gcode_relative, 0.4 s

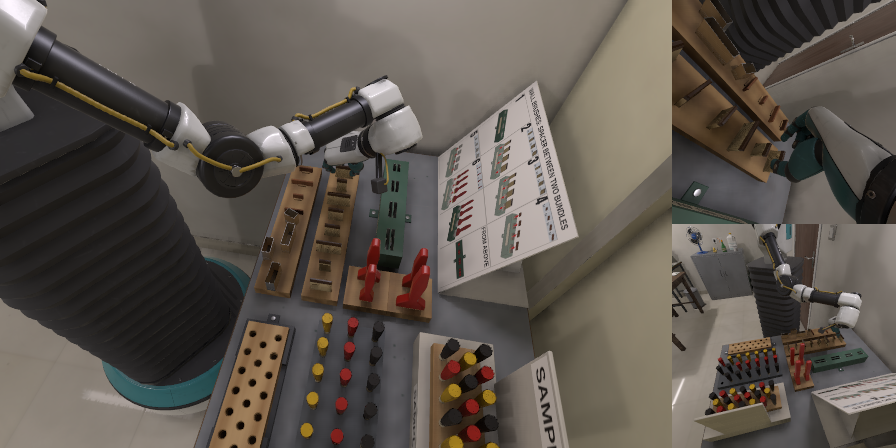R 470 -303 71, 31 22 -93, -57 82 0, 19, tips 15 23 125, 15 70 125, 6 44 74, -10 40 66, -22 39 59. Base. Camera 14 -706 704, 43 39 -81, 70 -71 3

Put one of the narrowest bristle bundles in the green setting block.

G91 G1 X-0.4 Y-0.2 Z-6.4 A0.0 B0.3 C0.1 S18.9
